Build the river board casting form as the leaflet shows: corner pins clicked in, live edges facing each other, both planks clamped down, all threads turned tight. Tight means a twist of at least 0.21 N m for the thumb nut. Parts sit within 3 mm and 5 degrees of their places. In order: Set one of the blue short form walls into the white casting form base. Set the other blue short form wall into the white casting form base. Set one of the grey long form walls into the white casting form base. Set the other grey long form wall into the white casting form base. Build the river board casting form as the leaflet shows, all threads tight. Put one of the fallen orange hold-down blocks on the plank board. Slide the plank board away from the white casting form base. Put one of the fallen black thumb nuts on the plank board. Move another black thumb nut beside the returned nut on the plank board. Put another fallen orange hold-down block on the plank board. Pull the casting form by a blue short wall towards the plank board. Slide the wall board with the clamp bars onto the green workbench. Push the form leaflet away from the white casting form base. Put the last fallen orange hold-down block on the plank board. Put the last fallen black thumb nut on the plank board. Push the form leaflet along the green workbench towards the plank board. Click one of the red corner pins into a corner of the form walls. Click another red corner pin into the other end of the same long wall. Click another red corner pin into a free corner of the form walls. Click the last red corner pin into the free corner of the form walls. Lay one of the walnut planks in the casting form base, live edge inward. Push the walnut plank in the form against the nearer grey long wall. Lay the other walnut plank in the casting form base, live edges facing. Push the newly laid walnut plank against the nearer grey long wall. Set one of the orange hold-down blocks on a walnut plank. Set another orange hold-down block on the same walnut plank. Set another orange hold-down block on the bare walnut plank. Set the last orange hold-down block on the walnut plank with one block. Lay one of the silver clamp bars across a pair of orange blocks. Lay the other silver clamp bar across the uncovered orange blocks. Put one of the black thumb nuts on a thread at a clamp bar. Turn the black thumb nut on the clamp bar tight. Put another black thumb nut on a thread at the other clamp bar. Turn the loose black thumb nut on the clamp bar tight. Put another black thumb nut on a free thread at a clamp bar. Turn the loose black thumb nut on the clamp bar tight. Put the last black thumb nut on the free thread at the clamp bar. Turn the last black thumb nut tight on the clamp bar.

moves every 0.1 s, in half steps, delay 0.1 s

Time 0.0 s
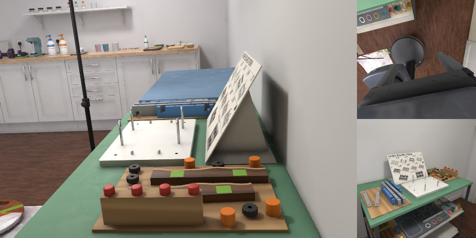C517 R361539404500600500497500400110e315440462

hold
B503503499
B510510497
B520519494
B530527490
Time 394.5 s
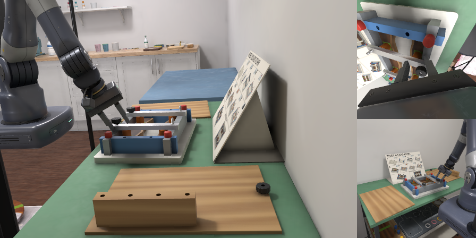C517 R452577490536589528410542484040e396451501

R499484502
R499470502
R499450502
R497442505498500504500
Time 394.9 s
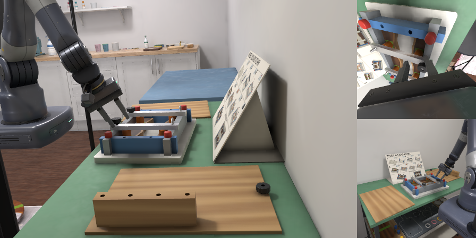C517 R452572490536589528410542484040e394449503

R494446511493500510500
R493462510489500517500
R489476512484500523500
R488486514480500526500
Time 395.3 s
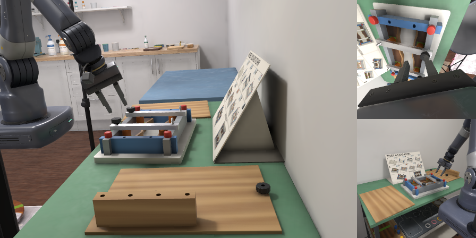C517 R451562491530592524408534482040e386445511

R488492514479500527500
R488500514479500527500
R488512514480500526500
R490520511484502521500
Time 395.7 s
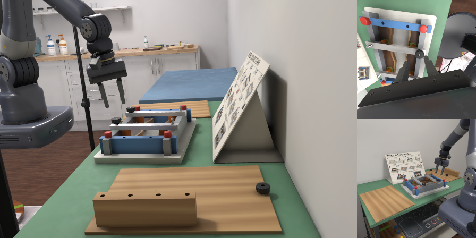C517 R449561494508599507403509478040e386444516

R495522506492502511500
R495518504497500505500
R496512503
hold
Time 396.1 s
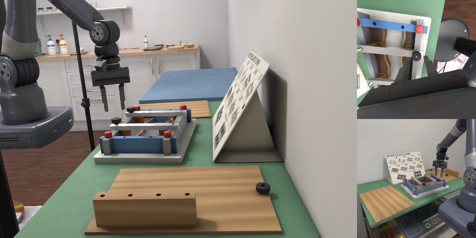C517 R448565495500600501402500478040e391445516

hold
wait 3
R497500501
hold
hold
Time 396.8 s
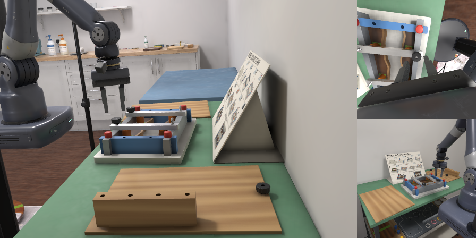C517 R448565495500600501402500478040e392445516

R499510502
R499522502498500499500
R498530504
R498534504
